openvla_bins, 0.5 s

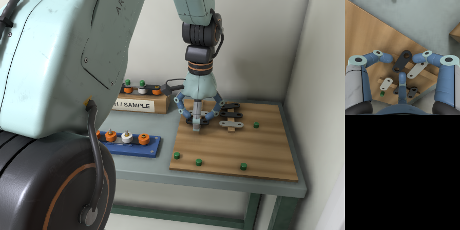R 68 18 782, 1 84 54, 15 -53 83, 47, tips 0 -32 133, 27 16 132, -27 16 132. Base. Camera 1326, -1 -82 -57

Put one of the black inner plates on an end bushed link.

128 129 128 128 128 128 68 128 131 128 125 127 128 132 126 128 128 128 128
